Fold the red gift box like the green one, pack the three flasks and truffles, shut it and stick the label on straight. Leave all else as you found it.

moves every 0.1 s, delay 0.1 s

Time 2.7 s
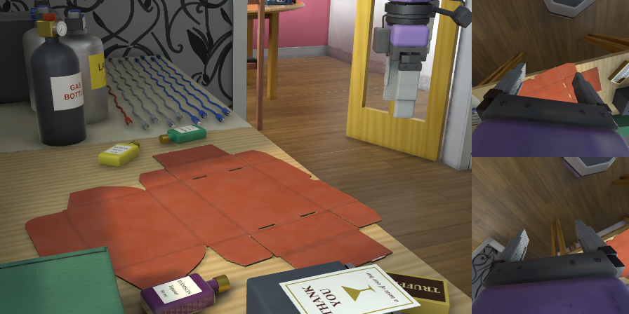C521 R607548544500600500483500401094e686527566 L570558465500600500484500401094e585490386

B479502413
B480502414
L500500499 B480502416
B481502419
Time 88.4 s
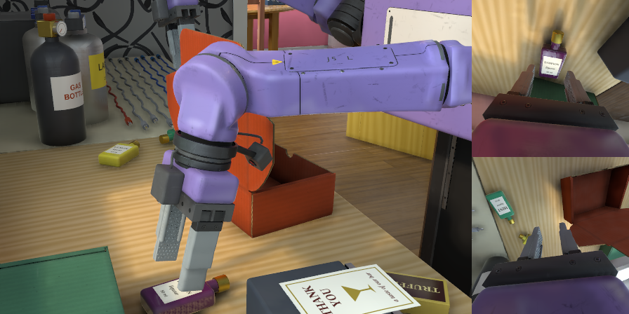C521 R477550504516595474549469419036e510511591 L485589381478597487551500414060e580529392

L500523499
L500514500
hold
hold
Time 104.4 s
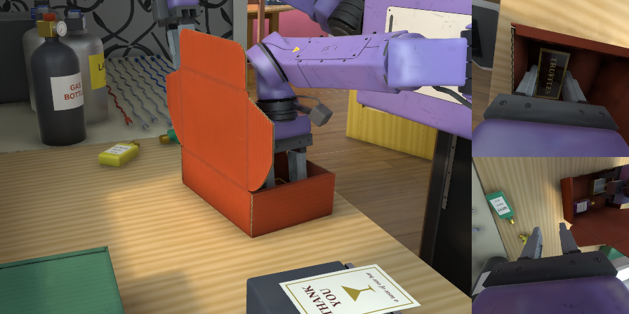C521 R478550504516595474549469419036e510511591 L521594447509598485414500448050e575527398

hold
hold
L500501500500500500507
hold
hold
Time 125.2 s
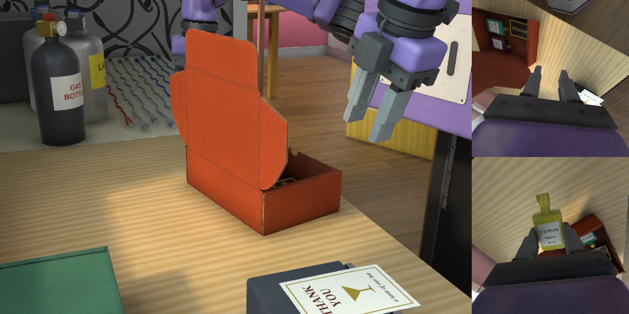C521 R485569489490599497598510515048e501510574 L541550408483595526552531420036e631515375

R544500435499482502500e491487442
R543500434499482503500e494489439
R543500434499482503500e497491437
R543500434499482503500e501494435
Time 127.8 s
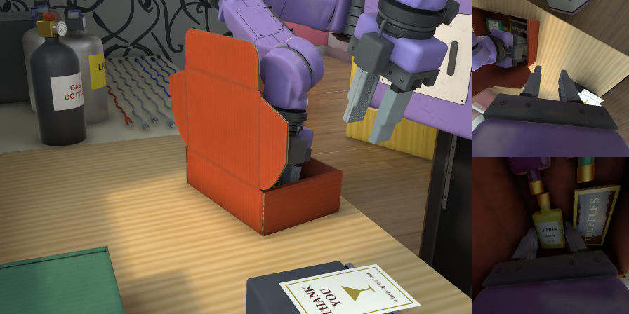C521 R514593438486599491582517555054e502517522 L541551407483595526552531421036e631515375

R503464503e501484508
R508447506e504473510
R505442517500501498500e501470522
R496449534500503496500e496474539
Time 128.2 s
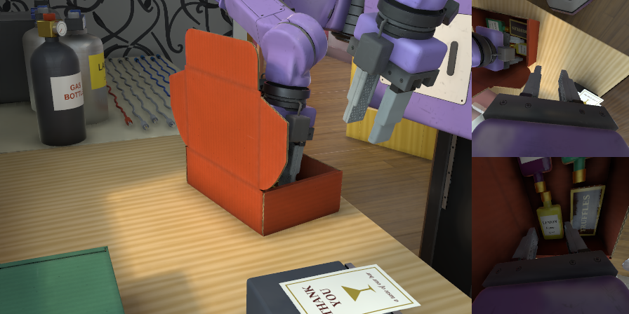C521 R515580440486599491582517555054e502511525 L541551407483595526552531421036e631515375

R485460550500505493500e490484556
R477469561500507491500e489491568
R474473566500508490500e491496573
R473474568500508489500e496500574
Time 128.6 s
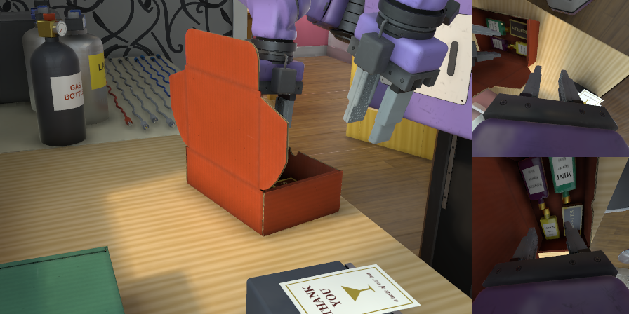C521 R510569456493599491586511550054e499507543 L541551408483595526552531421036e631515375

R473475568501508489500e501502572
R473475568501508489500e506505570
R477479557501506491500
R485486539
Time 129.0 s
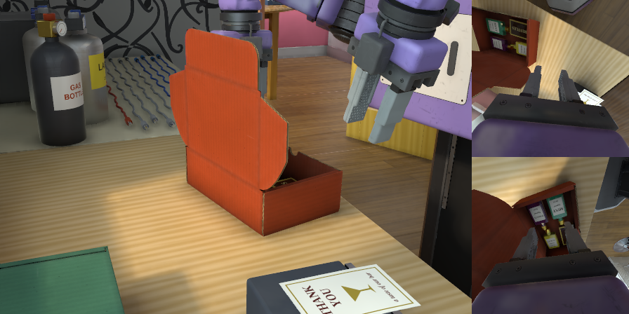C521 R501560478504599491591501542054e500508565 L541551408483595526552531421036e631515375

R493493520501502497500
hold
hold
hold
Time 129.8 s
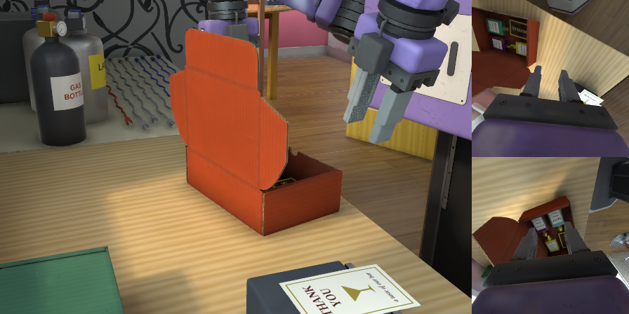C521 R501560481506599492591498541054e502508570 L543551408483595526553531421036e633515376

B452500512
B446499513
B448499513
B459500510
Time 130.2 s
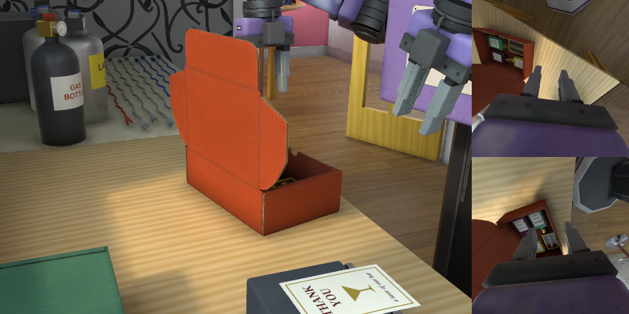C521 R520559489505599492590499544054e517508577 L565550417482595525555531422036e654515387

B476500504
hold
hold
hold
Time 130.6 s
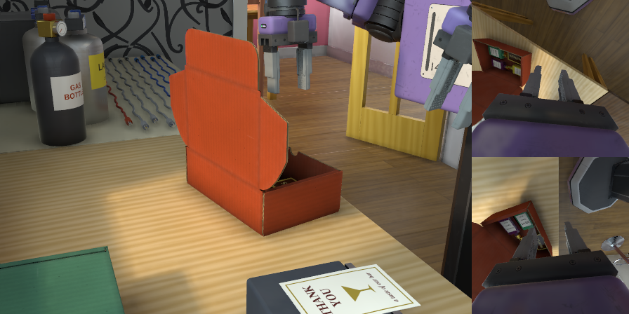C521 R525559491506599492589499545054e522508579 L570551419482595525556531423036e661515391

hold
hold
hold
hold
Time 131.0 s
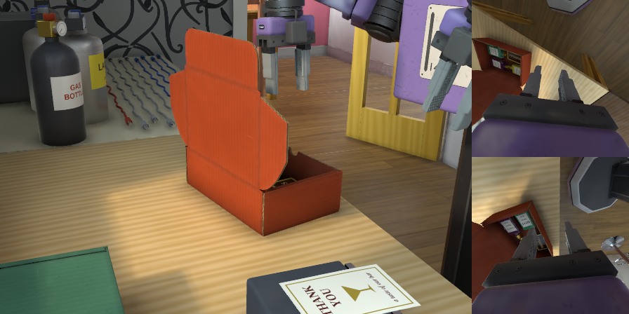C521 R525559491506599492589499545054e522508579 L570550419482595525556531423036e660515391

hold
R500500500
hold
hold
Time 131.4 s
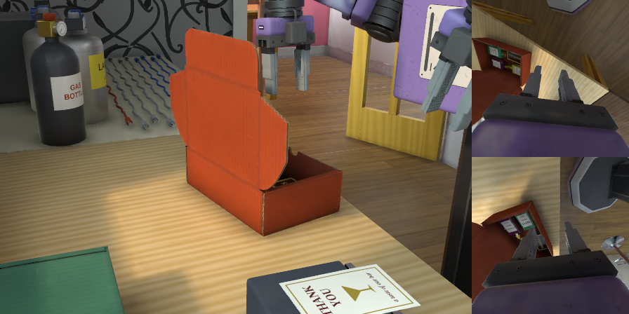C521 R525559491506599492589499545054e522508579 L570551419482595525556531423036e660515391

hold
hold
Re497508500
hold
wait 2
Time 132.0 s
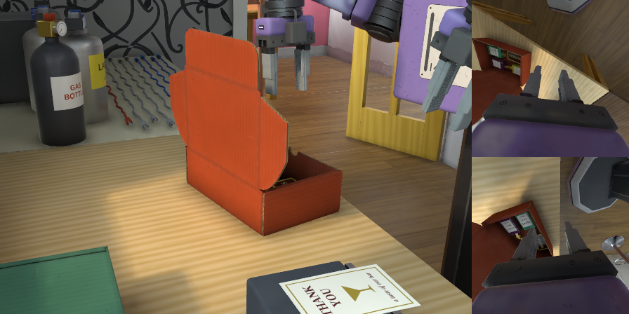C521 R525559491506599492589499545054e521510579 L570550419482595525556531423036e660515391

hold
hold
R482491500498499499497 L494498500499507503500
R463481501495497497500 L487496500498514507500
R447473501493496496497 L481494499497520509500
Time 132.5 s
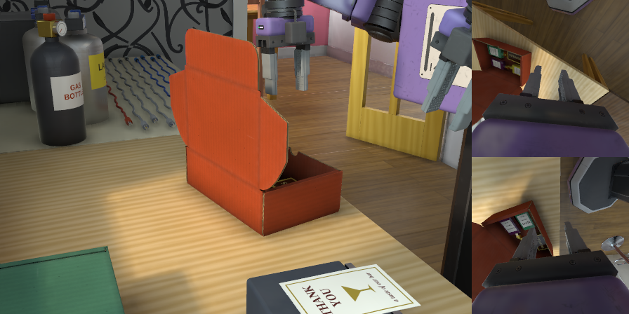C521 R523558491506599491589499545051e521510580 L569550419482595525553531421036e660515391

R440470502492495495500e498506500 L478494500497523511500
R439470502492495495497 L477493500497524511500
R439469501492495495500 L478493499497524511500
R439469501492495495497 L478493499497524511500
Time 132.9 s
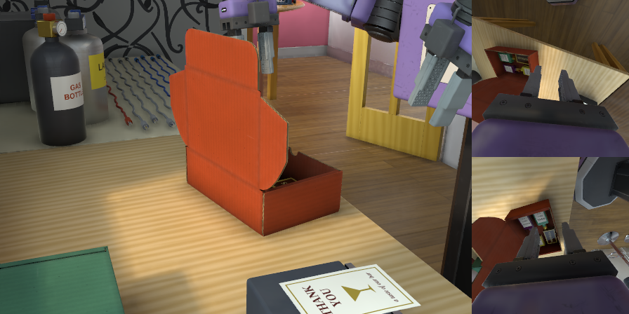C521 R505549491512598484587497550046e521511579 L563548419478594527530533410036e655515391

R439471499492495496500 L478493499497524511500
R443479490494496497497 L478493500497524511500e483505500
R447490479495497498500 L478493499497524511500e483507500
R453502464497498499497 L478494499497524512500
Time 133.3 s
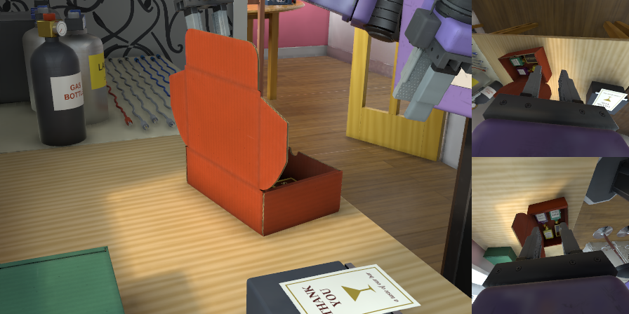C521 R487541490518596477584497554040e520510569 L556546419474592530502532405036e650516391

R460511456 L478494499497524512500
R472512464 L478494500497523512500
R485509477 L479493500497523511500
R494504491500500501500 L479492500497523511500
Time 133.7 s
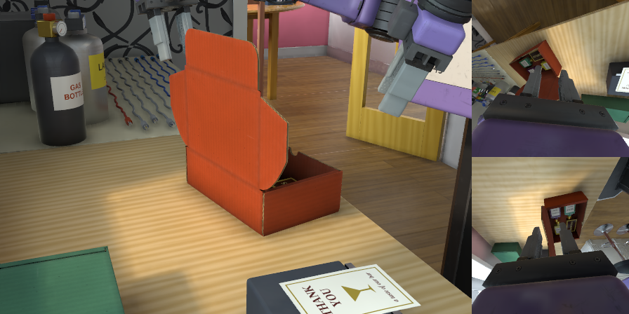C521 R475543479520595476583497556037e520512550 L549544418471589534474527407036e644517391

L479492501497524511500
R500500499 L478493500497524511500e477506504
L479494500497524511500e477509504
L479494499497524511500e477508505
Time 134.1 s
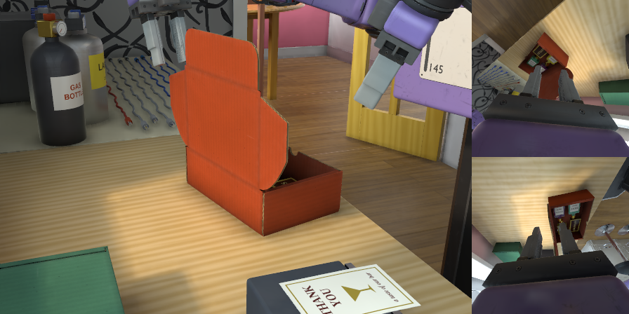C521 R474544478520595475583497556037e520512549 L543542419471587539449520416036e638519392

L479493500497524512500
L479493500497524512500
L478494499497523511500
L475502494497519509500
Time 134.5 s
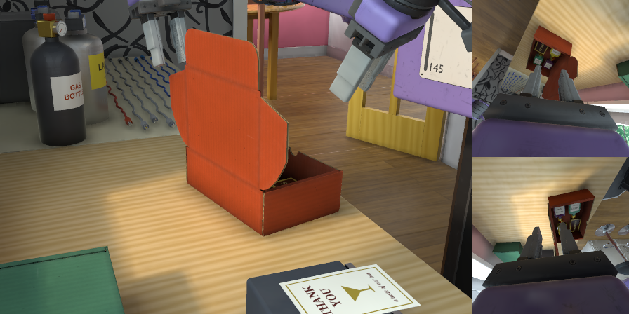C521 R474544477519595475583498556037e520512549 L536540418471585544427510432036e630520394

L470511487498513507500
L463524478499506505500
L459533473499501503500e464514518
L468529477
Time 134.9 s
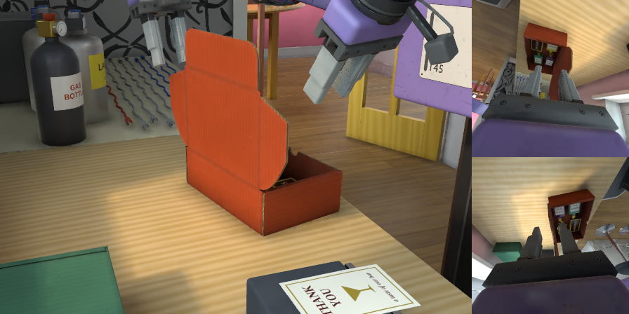C521 R474544477519595475583498556037e520512549 L527543414471584546418503443036e621522399

L480519486
hold
hold
L500500499
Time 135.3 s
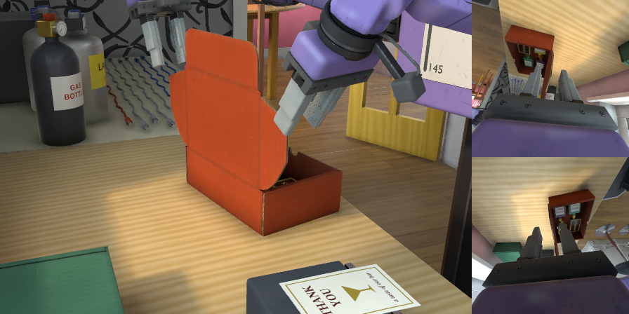C521 R474544477519595476583497556037e520512549 L520550410470584546418503442036e616525401

L500500499500499500500
R500502500 L499502500
R503512498 L495510505500502500500
R506522496500501501500e494512512 L491519509500504501500
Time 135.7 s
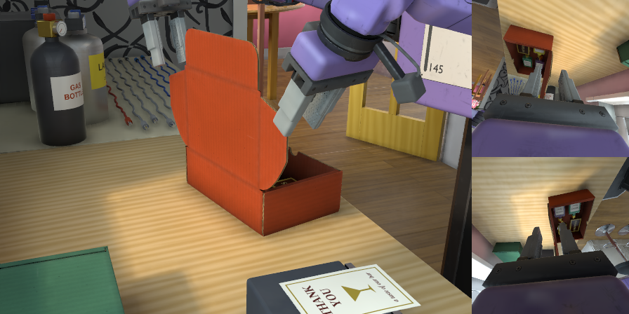C521 R474544477519595475583497556037e520512549 L520550409470584545419502442036e616525401

R506526495 L490523511
R505523495 L491521510
R503514496 L495513507
hold
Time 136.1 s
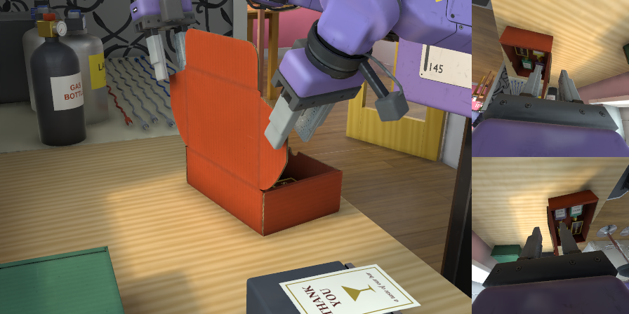C521 R476551476518595475583498555037e519516552 L517556412471584546417502445036e614527402

hold
R500501500499500500464 L500500500500500500464
hold
hold
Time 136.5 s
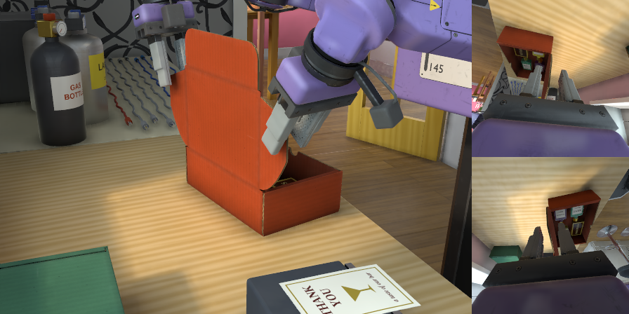C521 R476552475518595475583498555003e519516553 L517557413471584547417502445016e614528402

hold
R501500501500501500500 L500500501500499500500
R504500502499507501500 L503500504499492501500
R507500503498515502500 L507500507498485503500e526505482
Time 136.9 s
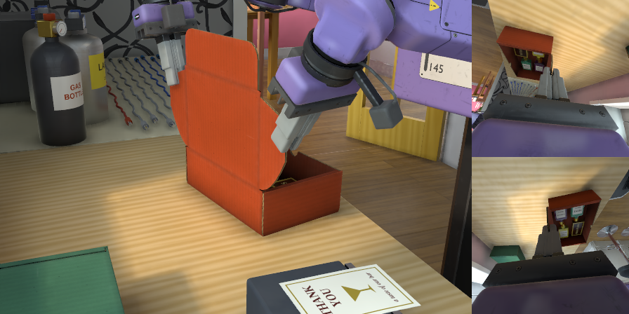C521 R476552476517595474585499552002e518516554 L517557413469584545419501442005e614528402

R510500504497522503500 L510500510498478504500
R512501505497525503500 L512501512498475504500
R512501505496526503500 L512501513498474505500
R512501504496526503500 L512501514499474505500
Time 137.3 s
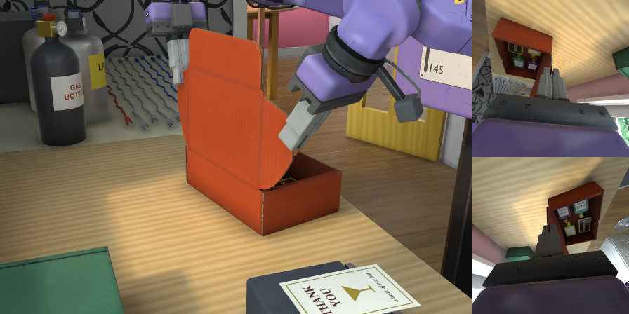C521 R479553477507595469595504532002e518515565 L520557416457583534434497425005e626528395

R512501503496527502500 L510501514499474504500
R511501502497527501500 L508501515500474503500
R511501501497527500500e503495518 L506501515500474503500e515493496
R511501500497527500500 L506501515501474503500
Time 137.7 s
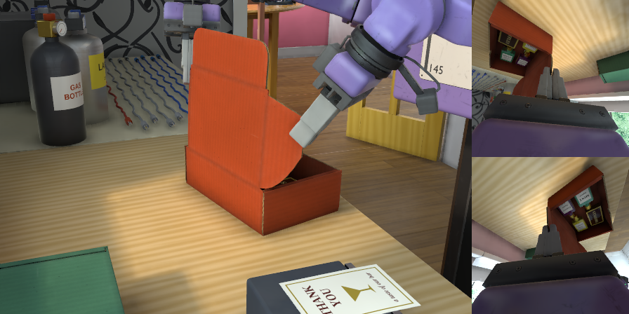C521 R482553478494593465600507500002e519513573 L523558420445581518461493408005e634526392

R511501499497527500500 L505501515501474503500
R511501499497526500500 L505501515501474504500
R511501498496526500500 L504502515501474504500
R511502498495526501500 L502502516501474505500e495490503
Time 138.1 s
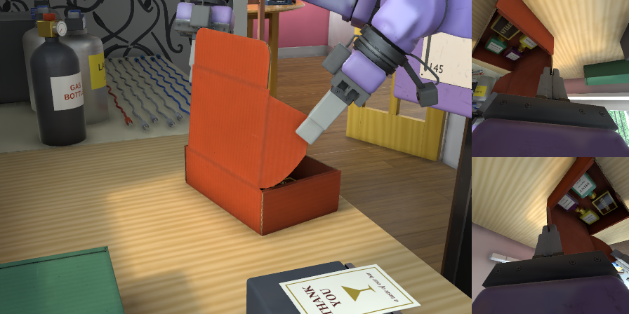C521 R485553478483592465596507472002e521510577 L525558424439579502488494401005e636523392

R512502498495526501500 L501503516500474506500e491491504
R512502498494526502500e504493505 L501503516500474507500e487491506
R512502498494526501500e503493503 L501503516500474507500e483490508
R512502498494526501500 L501503515500473507500e479489510
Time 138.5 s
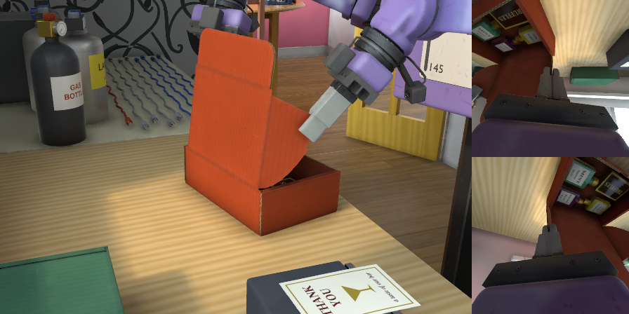C521 R488554478472590465586507449002e522508579 L526559428436576487513494401005e633520393

R512503498493525502500 L500504515500474508500
R512504498491525503500 L500505514500474509500
R512504497490524504500 L499506514500475511500
R512505498489524504500 L499506514499475511500
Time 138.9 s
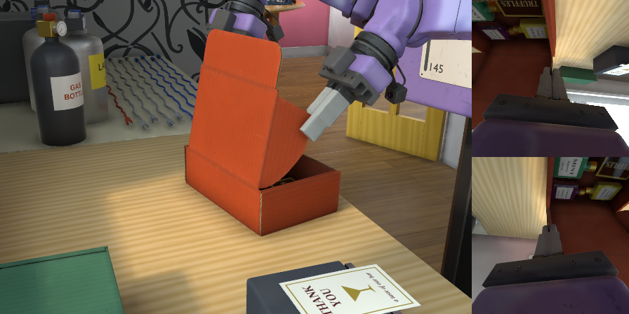C521 R492555478460585467569504428002e523505580 L526561433435570470540497408005e627517397

R511505498489524503500 L498506514499476512500
R512506499489523504500 L499507514499477513500e468495521
R512509501488518508500 L502510512496482515500e473500517
R513512504487511513500e500504506 L505514510492488518500e478506513
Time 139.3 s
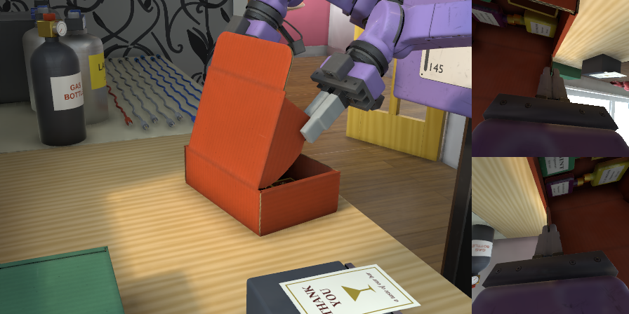C521 R495557478447579468549497413002e524502578 L526563437436561453561503421005e618515402

R514515507486504518500 L507517508488495520500e483510509
R514518509487500520500 L509519507485500521500e485514508
R514519510488497522500 L509520506484503520500e488518504
R513518509490495521500 L509520504483505518500
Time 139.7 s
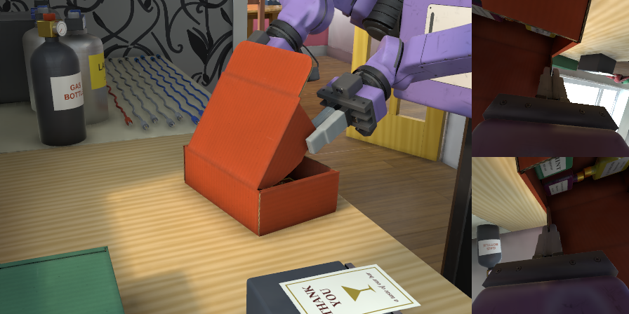C521 R499562480432561460547495412002e524506582 L528569439427540444563506423005e613518405

R510513506493495516500 L507514503487505513500
R506508503
hold
L500501500
